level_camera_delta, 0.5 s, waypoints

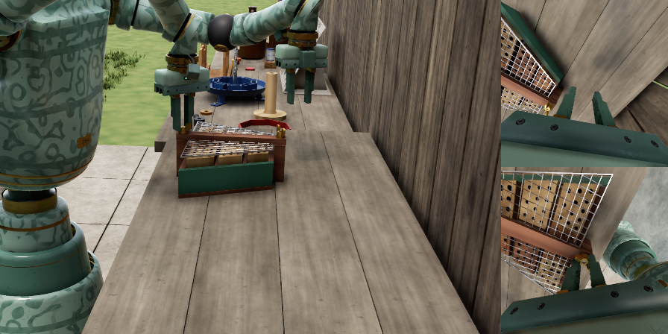R -134 399 1412, 1 100 1, -83 1 -56, 17. L 125 355 1508, 0 100 -2, 94 0 33, 32. Base. Camera 518, 1 33 94, 100 -4 0

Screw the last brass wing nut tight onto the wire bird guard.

R500500499499507500483 L500500499 B500500500
